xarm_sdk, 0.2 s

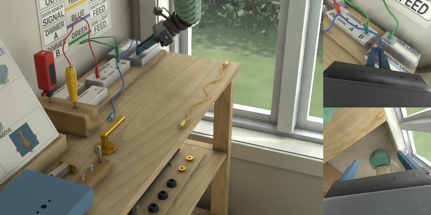R 636 -71 341, 0 0 -100, 0 -100 0, 110. L 1001 76 68, 57 60 -57, 73 -69 0, 11. Camera -252 1356 795, 59 -65 -48, -75 -66 -2
right.set_servo_cartesian([636.5, -70.5, 340.9, -180.0, 0.1, -0.1])
right.set_gripper_position(850)
left.set_servo_cartesian([1000.6, 76.1, 68.0, 179.9, -55.6, 46.6])
left.set_gripper_position(88)

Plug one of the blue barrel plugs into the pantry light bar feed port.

right.set_servo_cartesian([637.1, -70.3, 340.6, -179.9, 0.1, -0.1])
left.set_servo_cartesian([1000.1, 76.5, 60.4, 180.2, -55.0, 46.4])
left.set_gripper_position(0)
